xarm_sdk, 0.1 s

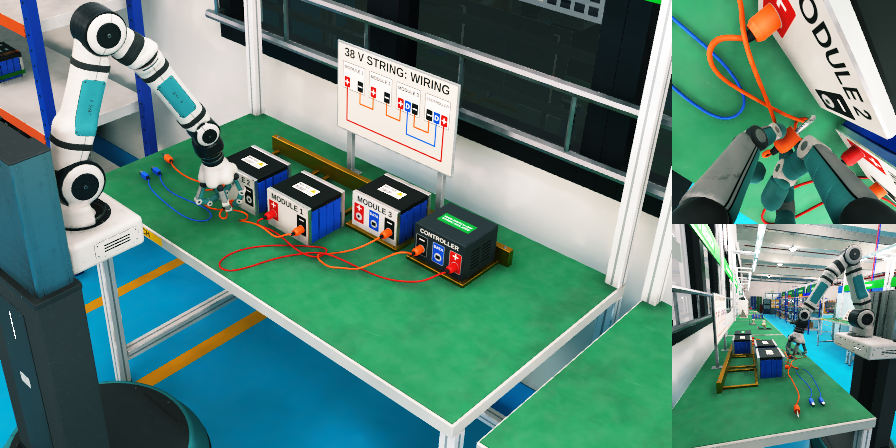R 476 -37 67, 25 1 -97, 0 -100 -1, 21, tips 0 -9 149, -17 8 92, 10 20 146, -12 21 149, -26 -8 108. Base. Camera -843 -1760 1394, 60 59 -54, 71 -71 1
arm.set_servo_cartesian([476.1, -36.5, 66.9, -179.3, -14.4, -0.2])
arm.set_gripper_position(113)
arm.move_thumb(0.0, -9.3, 148.8)
arm.move_index(-17.5, 8.1, 92.3)
arm.move_middle(9.9, 19.7, 145.9)
arm.move_ring(-11.6, 21.1, 149.3)
arm.move_little(-25.6, -8.1, 108.4)
base.move(0.0, 0.0, 0.0)

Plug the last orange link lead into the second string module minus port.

arm.set_servo_cartesian([490.4, -38.0, 53.4, -179.5, -14.3, -1.0])
arm.set_gripper_position(32)
arm.move_thumb(0.0, 12.8, 134.3)
arm.move_index(-17.8, 8.2, 92.0)
arm.move_middle(2.3, 2.3, 136.6)
arm.move_ring(-10.3, 12.7, 146.4)
arm.move_little(-26.3, -8.1, 108.7)
base.move(-0.1, 0.0, 0.0)
